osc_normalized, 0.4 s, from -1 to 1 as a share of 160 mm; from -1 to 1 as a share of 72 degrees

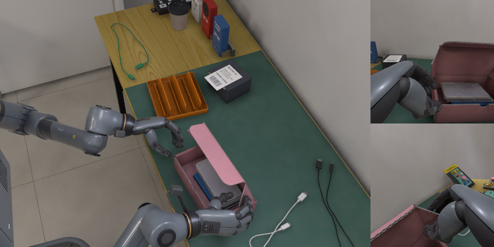R 665 -139 913, 67 60 -44, 71 -70 12, 26, tips 17 26 123, 25 68 125, 6 68 125, -15 69 121. L 561 91 860, 43 -55 -71, -88 -43 -20, 23, tips 17 -27 124, 25 -68 124, 6 -66 125, -14 -68 121. Base. Camera 402 -571 1861, 17 58 -79, 96 -28 0

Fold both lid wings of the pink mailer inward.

[0.000, 0.000, 0.000, 0.000, 0.000, 0.000, 0.46, 0.000, 0.000, 0.000, 0.000, 0.000, 0.000, 0.000, 0.000, 0.000, 0.000, 0.000, 0.000, 0.014, 0.044, 0.081, -0.038, -0.054, 0.198, 0.59, 0.001, -0.011, -0.006, -0.001, 0.006, -0.003, 0.000, 0.008, -0.003, 0.001, 0.006, 0.000, 0.000, 0.000, 0.000]
